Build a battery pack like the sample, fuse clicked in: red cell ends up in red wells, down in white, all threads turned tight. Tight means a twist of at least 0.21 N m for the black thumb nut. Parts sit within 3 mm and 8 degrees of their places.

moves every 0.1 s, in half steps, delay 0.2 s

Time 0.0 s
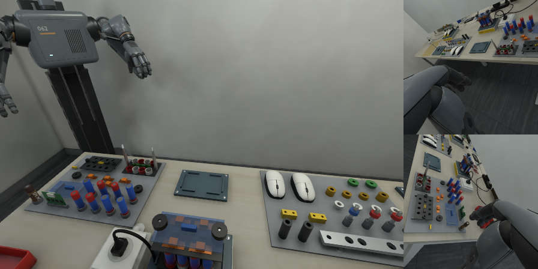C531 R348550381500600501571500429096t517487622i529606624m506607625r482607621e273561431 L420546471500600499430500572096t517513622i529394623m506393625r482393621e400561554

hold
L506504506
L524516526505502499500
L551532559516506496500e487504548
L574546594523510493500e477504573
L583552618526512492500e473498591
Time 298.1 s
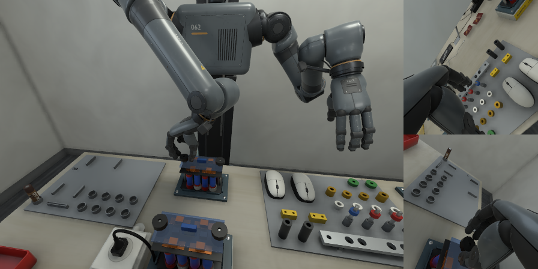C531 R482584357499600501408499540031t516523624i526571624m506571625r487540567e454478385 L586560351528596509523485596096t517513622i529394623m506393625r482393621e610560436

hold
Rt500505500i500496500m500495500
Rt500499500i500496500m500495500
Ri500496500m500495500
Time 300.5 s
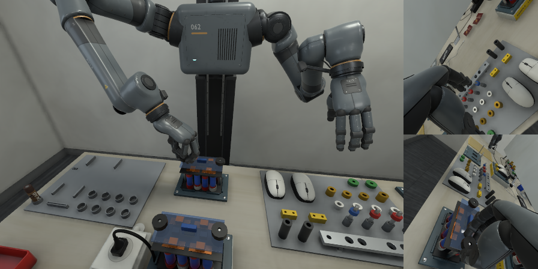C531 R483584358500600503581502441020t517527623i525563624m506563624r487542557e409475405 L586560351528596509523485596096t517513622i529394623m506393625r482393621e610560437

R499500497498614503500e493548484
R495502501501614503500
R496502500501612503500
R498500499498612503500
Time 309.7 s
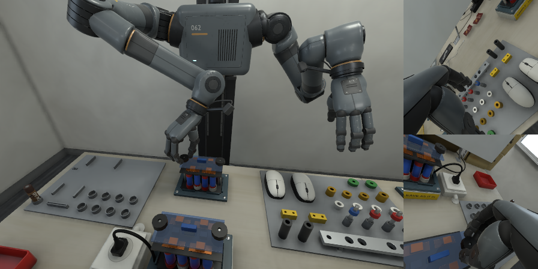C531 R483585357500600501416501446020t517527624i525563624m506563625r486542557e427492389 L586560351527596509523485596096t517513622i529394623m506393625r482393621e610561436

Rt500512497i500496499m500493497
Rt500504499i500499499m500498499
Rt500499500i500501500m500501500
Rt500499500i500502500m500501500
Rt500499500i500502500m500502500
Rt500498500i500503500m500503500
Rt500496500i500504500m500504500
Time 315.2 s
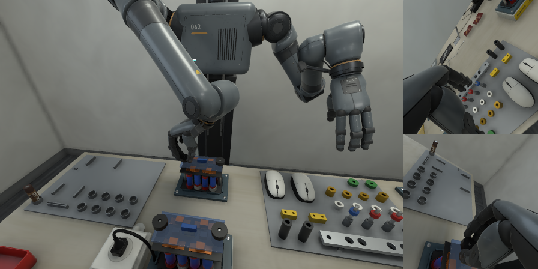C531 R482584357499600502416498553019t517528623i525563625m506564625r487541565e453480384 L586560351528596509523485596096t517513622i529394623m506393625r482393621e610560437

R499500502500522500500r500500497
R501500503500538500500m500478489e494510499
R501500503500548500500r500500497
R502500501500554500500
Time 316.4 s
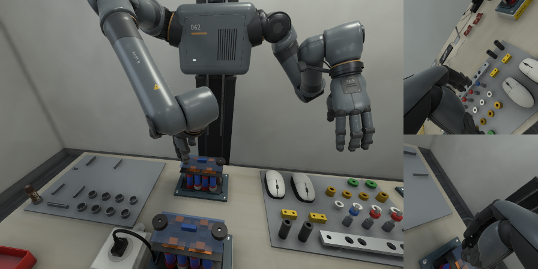C531 R482584357499600502468498595018t515529623i525561624m506564625r487542557e445486384 L585560351528596509523485596096t517513622i529394623m506393625r482393621e610560437

R503500502500502500500
R503500502498506499500
R503500502498514499500
R503500502501520498500
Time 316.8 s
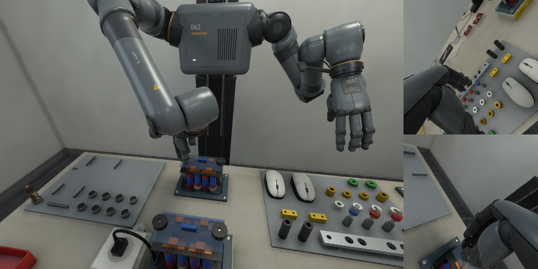C531 R482584357500600502470498595018t515529623i525561624m506564625r486543556e445486384 L586560351528596509523485596096t517513622i529394623m506393625r482393621e610560437

R503500502501522498500
R504500500500522500500t510543478m500477488
R504500500500522500500
R503500502498524499500
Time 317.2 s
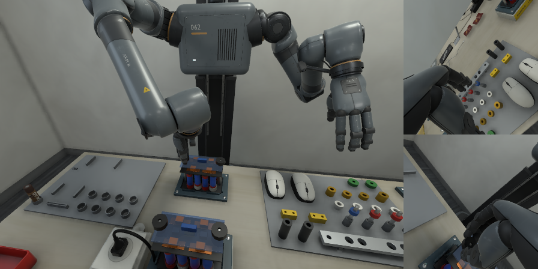C531 R482584358500600502486498599018t515529623i525561624m506564625r486543556e442487384 L585560351528596509523485596096t517513622i529394623m506393625r482393621e610560437

R503500502498524499500
R504500500500522500500e492498502
R503500499500522500500
R503500499500524500500
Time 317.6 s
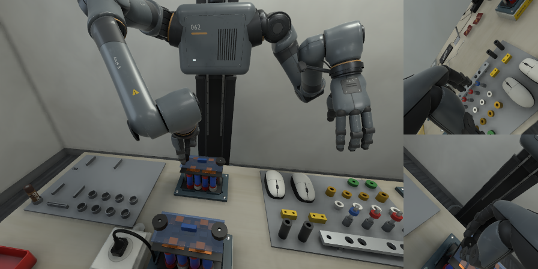C531 R482584358500600502503498600018t517529623i525562624m506564625r486543556e439487385 L585560351528596509523485596096t517513622i529394623m506393625r482393621e610560437

R503500499500524500500
R503500499498524499500
R503500499498524499500
R503500499500522500500
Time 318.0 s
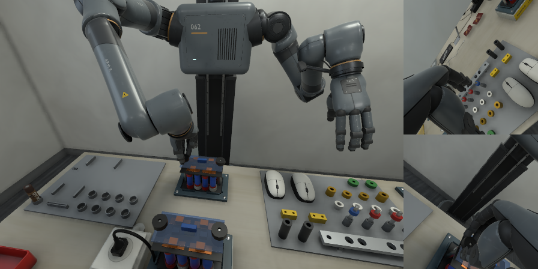C531 R482584358500600502521498598018t516529623i525562624m506564625r486543556e435487386 L586560351528596509523485596096t517513622i529394623m506393625r482393621e610560437

R505500499500516500500
R505500499498510499500
R504500498498508499500
R503500499498508499500
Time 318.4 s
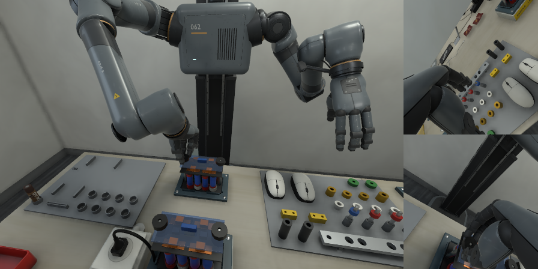C531 R482584358500600502532498595018t514529623i525562625m506564625r486543556e433487387 L585560351528596509523485596096t517513622i529394623m506393625r482393621e610560437

R503500499500506500500
R504500498500506500500t513543478
hold
hold
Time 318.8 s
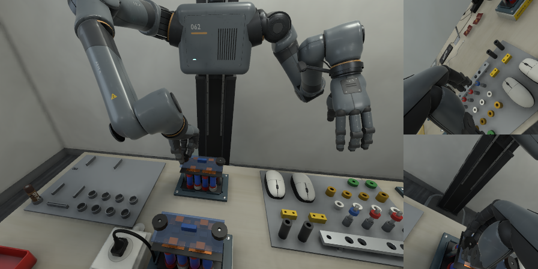C531 R482584358500600502537498593018t514529623i525562625m506564625r486543556e432487387 L586560351528596509523485596096t517513622i529394623m506393625r482393621e610560437

hold
R503500499t507523492i499489496m500488495
R500500500t499500500i500499500m500499500
Rt500499500i500501500m500501500
Rt500499500i500502500m500501500
Rt501499500i500502500m500502500
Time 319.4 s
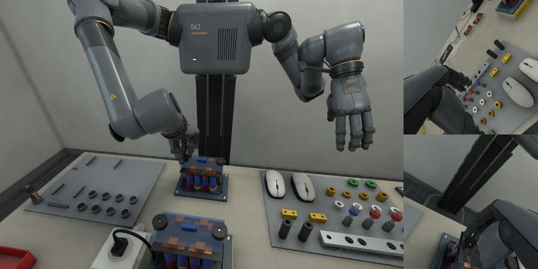C531 R482584358500600502537498593022t513526624i525563625m506565625r486543556e431487387 L586560351528596509523485596096t517513622i529394623m506393625r482393621e610560437

Rt501499500i500502500m500502500
Rt502494500i501507500m500507500r500499504
R500496500t502496500i501507500m500506500r500499505
R500480500t502498500i500505500m500502500r500499505
R499466502i500501500m500499499r500499506
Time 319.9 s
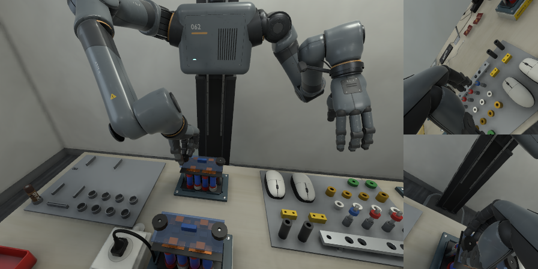C531 R482584358500600502537498593030t515523624i525568625m506570625r487542558e431487387 L586560351528596509522485596096t517513622i529394623m506393625r482393621e610560437

R499474502t501501500r500499505
R500490500r500499504
Rr500500502
hold
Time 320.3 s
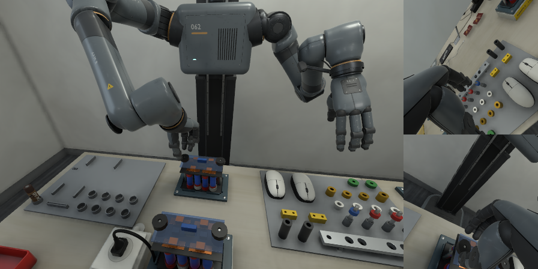C531 R482579358500600502537498593032t516522623i526571625m506571624r487540565e430484388 L586560351528596509523485596096t517513622i529394623m506393625r482393621e610560437

R496498502500504500500r500500501
R479490508500528500500e467480520
R461480514500554500500e434474540
R450474517500566500500e408482559
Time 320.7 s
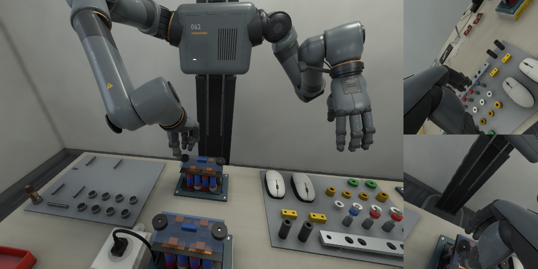C531 R481579358500600502541498591032t516523624i526571625m506571624r487540566e428482390 L586561351527596509523485596096t517513622i529394623m506393625r482393621e610560437

R445472518500570500500e406484571
R446474516500570500500e416482578
R450474517500570500500e421490585
R449472518500570500500e427492594
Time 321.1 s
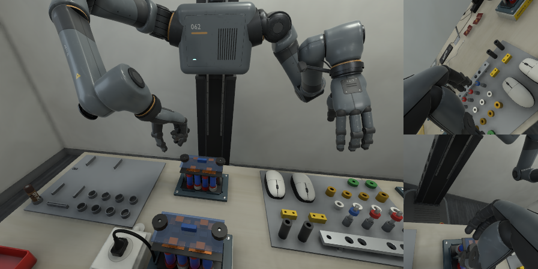C531 R470573362500600501580499560032t517523624i526571625m506571624r487540567e408478404 L585560351528596509523485596096t517513622i529394623m506393625r482393621e610560437

R449472518501570498500e436496599
R447474517501570498500e446498601
R447476517500568500500e455502601
R455478517500556500500
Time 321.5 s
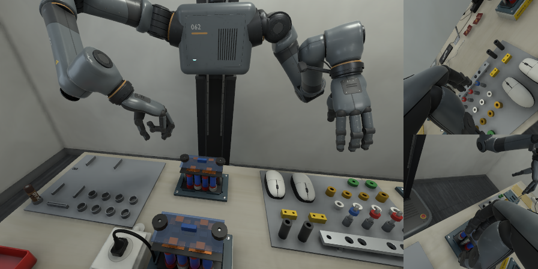C531 R459567365500600501599500510032t517523624i526571625m506571624r487540567e394477425 L586560351527596509523485596096t517513622i529394623m506393625r482393621e610560437

R464480513500542500500
R480488506502522501500
hold
hold
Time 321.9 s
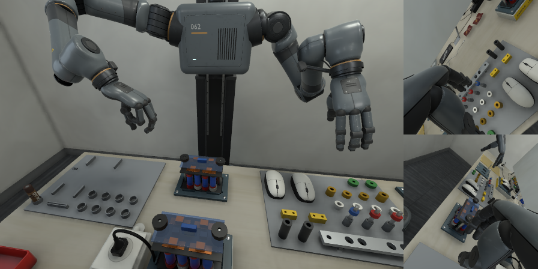C531 R450563368500600501596500472032t517523624i526571625m506571624r487540567e389477440 L586560351528596509523485596096t517513622i529394623m506393625r482393621e610560437

R501500498500500500500
R500500500
hold
hold
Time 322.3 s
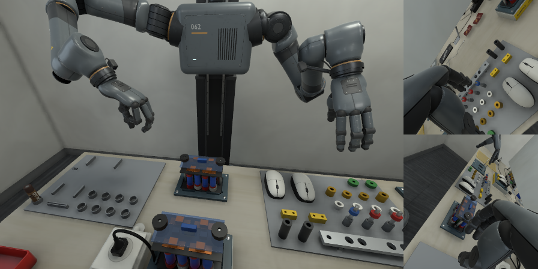C531 R450563368500600502596501471032t517523624i526571625m506571624r487540567e389477440 L586560351528596509523485596096t517513622i529394623m506393625r482393621e610560437

hold
hold
hold
hold
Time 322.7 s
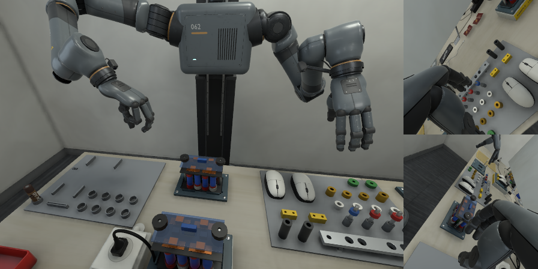C531 R450563368500600502596501471032t517523624i526571625m506571624r487540567e389477440 L586560351528596509523485596096t517513622i529394623m506393625r482393621e610560437

hold
hold
hold
hold
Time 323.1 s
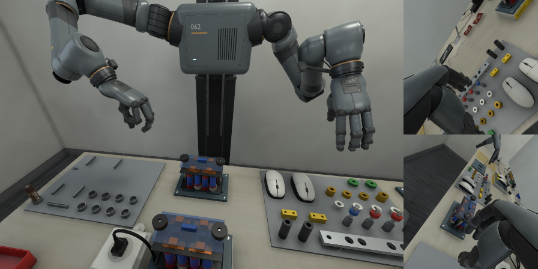C531 R450563368500600502596501471032t517523624i526571625m506571624r487540567e389477440 L586560351528596509523485596096t517513622i529394623m506393625r482393621e610560437

done
